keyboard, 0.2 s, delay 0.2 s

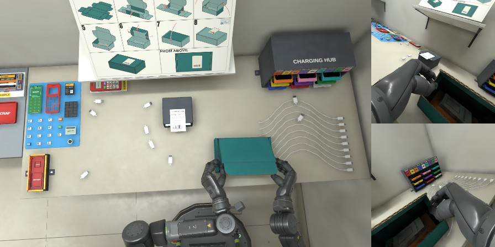R 327 1065 89, -41 50 76, 81 -18 56, 1, tips 13 39 124, 18 57 126, 3 52 125, -11 48 120, -28 50 110. L 129 1065 85, 38 49 78, 83 18 -52, 1, tips 14 -40 124, 20 -58 126, 4 -54 125, -12 -49 120, -28 -51 109. Base. Camera 1984, 0 98 22, 100 0 0

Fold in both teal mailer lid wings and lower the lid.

R> x1 thumb 1 0 0 index 0 -2 -1 middle -1 1 0 L> x1
